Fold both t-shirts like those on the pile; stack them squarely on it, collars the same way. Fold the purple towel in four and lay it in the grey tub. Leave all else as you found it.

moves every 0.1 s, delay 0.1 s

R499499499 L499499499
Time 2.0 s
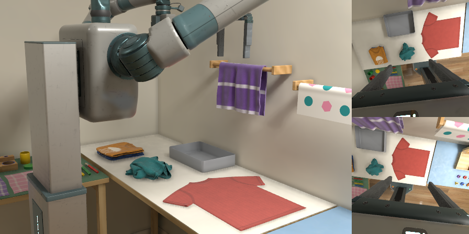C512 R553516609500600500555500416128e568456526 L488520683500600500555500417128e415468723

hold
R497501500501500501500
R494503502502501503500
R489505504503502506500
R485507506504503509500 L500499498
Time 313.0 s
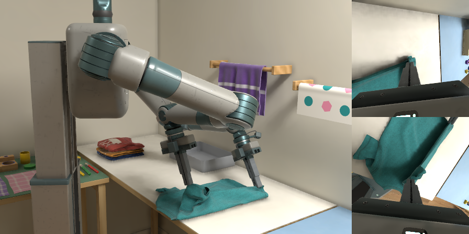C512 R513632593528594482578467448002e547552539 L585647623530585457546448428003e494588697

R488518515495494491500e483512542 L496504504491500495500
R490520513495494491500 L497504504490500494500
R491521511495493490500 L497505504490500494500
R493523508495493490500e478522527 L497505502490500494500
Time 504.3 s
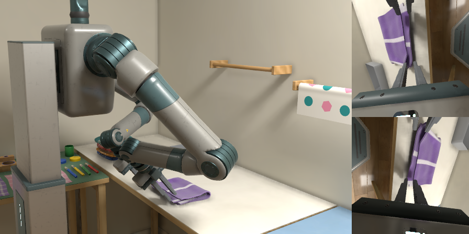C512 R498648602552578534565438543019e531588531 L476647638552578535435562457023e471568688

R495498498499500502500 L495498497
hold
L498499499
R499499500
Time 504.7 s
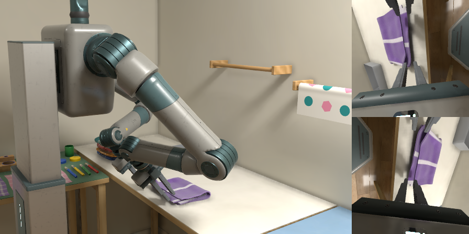C512 R497648602550580533567440544019e531588531 L474647637551579533434561456023e471569689

hold
hold
R499499500498500502500 L498499500499500502500
R498498500496500505503 L496497499497500504503
R498496500494500509500 L495495498495500507500
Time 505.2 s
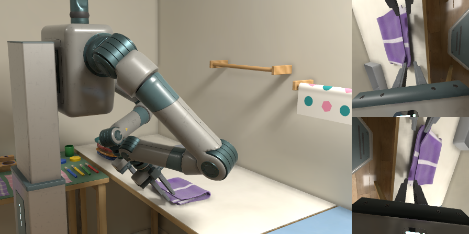C512 R497648602550580533567440544019e531587531 L474647637550580533434560456023e471569689

R498495499492500512500 L495494498494500509500e502482517
R499493499491500513500 L496492498493500511500
R499492500491500514503 L498492499493500511500
R499491501491500514500 L499491500492501512500
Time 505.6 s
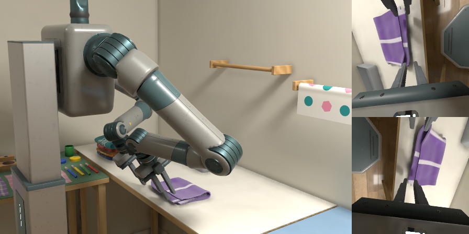C512 R497646601539588525574453549022e535583531 L473645636542586528428550452026e471564694

R501491502491500514503e520477507 L501490501492501512504
R504489505490500514500e522474509 L505487503492500512500
R509487508490500514503 L508485505492500512507
R513486511490500514500 L512484507491500513500
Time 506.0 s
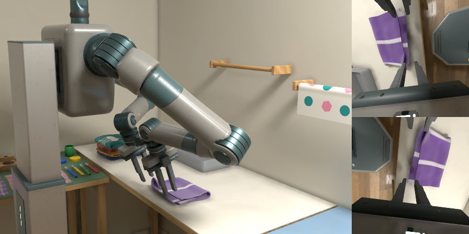C512 R497643602524596515580472553028e541576533 L473642636529594519421535449030e471555702

R516486512491500514503 L515485508491500513500
R517487513491501514500 L517487509491500512500
R518488514492501513500 L518490510492500511504
R519489516494500510500 L520492511493500510500
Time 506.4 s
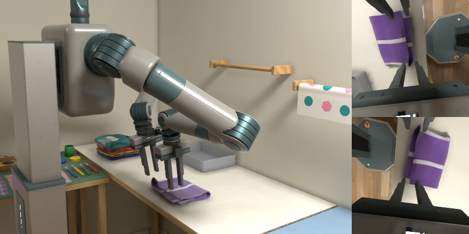C512 R503639606507600504583492555034e548566536 L479637639514599510417517446033e469543712

R520491516496500507504 L523494512494500509500e495476514
R521492516497500504500 L524495513495500507500e496479511
R521493516498500503500 L524496514495500506504
R521494515498500503500 L523497514496500505500
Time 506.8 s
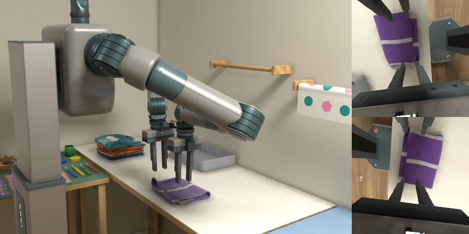C512 R510636611497600498584504555038e552560539 L487635643502600502416503445037e467534717

R520495515498500503503 L524497515496500505500
R520495515498500503500 L524497514496500505500
R520496515498500503500 L525497515496500505503
R520497514498500502500 L524498515497500505500
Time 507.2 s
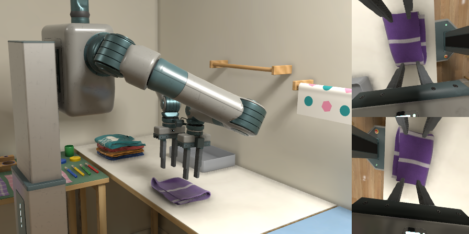C512 R517634617493600495583509555041e553557542 L495634648495600497416495445041e466531720

R519498514498500502500 L524498514497500504500
R516498512499500502500 L520499512498500504500
R513498509499500501503 L515499509498500503500
R506498505500500501500 L508499505
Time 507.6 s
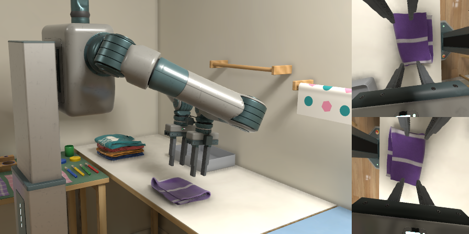C512 R525634622489599492583513554041e554555546 L504633653489599493417487446044e466530720

R502499502 L503499502
hold
hold
hold
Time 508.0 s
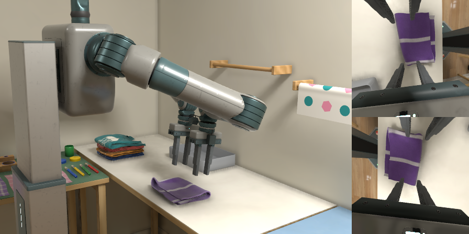C512 R527633623488599492583514555044e554555546 L506633654488599492417485446044e466530719

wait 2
R501501501 L500501501
R502503502499500501497 L501504502499500501497
R505507504498500502500 L503508503
R506510505498500503500 L505511504498500502500
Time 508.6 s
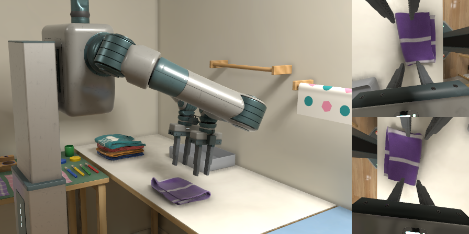C512 R527634623488599492583514554041e554555547 L506634655487599492417485446041e466531719

R508513505498500503500 L506512504498499503500e503508495
R507513505498500503495 L506513504498499503497
R506514505498500503500 L505513503498500503500
R505514504498500503500 L504514503498500503497
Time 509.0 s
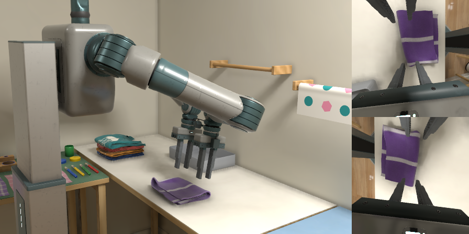C512 R530638625484598489582519554036e553557549 L509638656484598489418481446038e467534718

R504515503498500503500 L503515503498500503500
R503515502498500503500 L502516502498500503500
R501516501498500502500 L501517501498500502500
R500517501499500501497 L500517500
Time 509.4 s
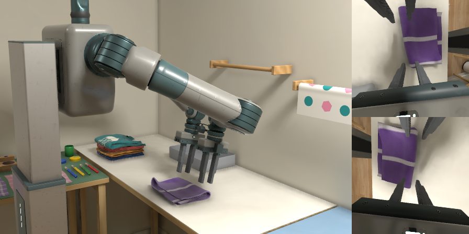C512 R532644626480597487581524553036e552559552 L510644657480597487419476447035e467538716

R500517500499500500497 L499517500
R499516500500500500500e496506505 L499516500500500500500
R499514500e497504505 L498514500
R499511500 L499511500
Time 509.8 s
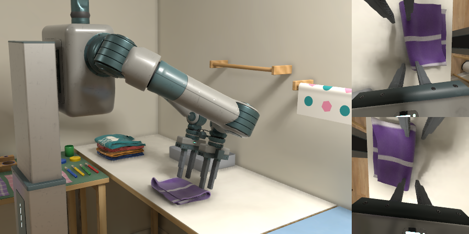C512 R532650626479597485581526553033e551562554 L510650657479597486419474447035e467543714

hold
hold
hold
hold
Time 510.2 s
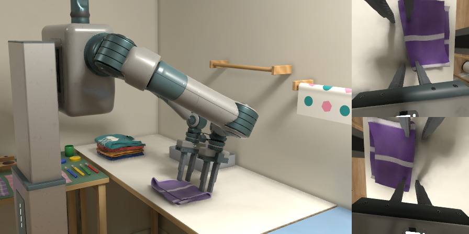C512 R532653627478597485581526553034e550563555 L510653657479597486419474447035e467545713

hold
R497499498 L498500499
R495499497 L496500498
R494499496 L495500497
R493499496 L494500496
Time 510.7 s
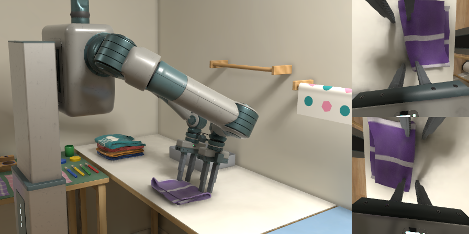C512 R531653626479597486581526553033e550563554 L510653657479597486419474447035e467545713

R493499496 L494500496
R493500495 L494500496
R494499496 L494499497
R494499496 L494499497
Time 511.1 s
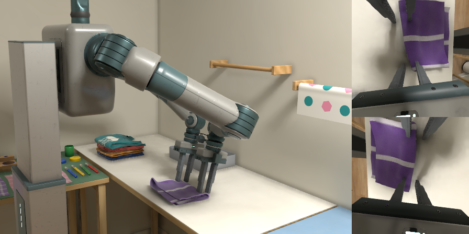C512 R529653625479597486581526553033e550563553 L508653656479597486419474447035e467545713

R496499497
hold
hold
hold
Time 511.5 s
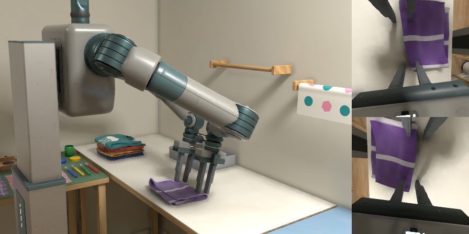C512 R528653624479597486581526553033e550563552 L507653655479597486419474447035e466545714

R497499499 L497500498
R494499497 L494500496
R490499494 L491500494e502498499
R488499492 L488500493e501499500
R487500492 L487499492
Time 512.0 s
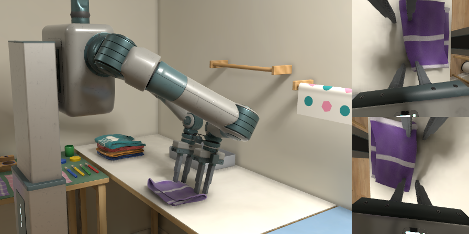C512 R526653622479597486581526553033e550564551 L505653654479597486419474447035e466545714

R486500492 L486500492
R486500492 L487499492
R486499491 L486500492
R487499491 L486500491
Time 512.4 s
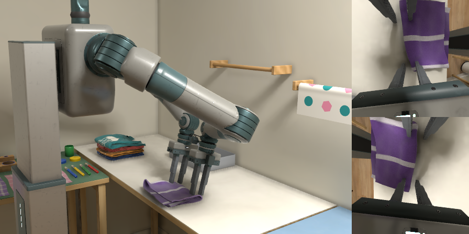C512 R522653620479597486581526553033e549565549 L501653651479597486419475447035e466545715

R486499491 L486500491
R486499492 L486500491
R486499492 L486500492500500501500
R486499492 L486500492
